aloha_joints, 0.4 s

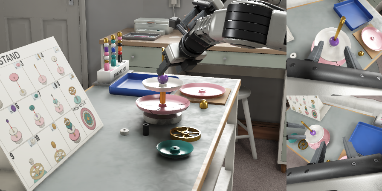R joints 110 78 -91 108 -78 56 -3, 505 -296 270, 64 42 -64, 55 -83 0, 46. L joints 104 21 -106 97 -112 35 45, 532 -76 166, 50 -58 -64, -75 -66 0, 56. Torso joints 343. Base. Camera 352 1195 484, 19 -94 -30, -98 -20 0
[1.811, 0.360, -1.854, 1.697, -1.954, 0.611, 0.788, 0.51, 1.913, 1.368, -1.594, 1.888, -1.366, 0.970, -0.048, 0.41, 0.343, 0.000, 0.000, 0.000]

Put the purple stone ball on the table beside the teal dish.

[1.798, 0.349, -1.854, 1.677, -1.958, 0.601, 0.782, 0.51, 1.912, 1.368, -1.594, 1.887, -1.365, 0.970, -0.049, 0.41, 0.343, 0.000, 0.000, 0.000]
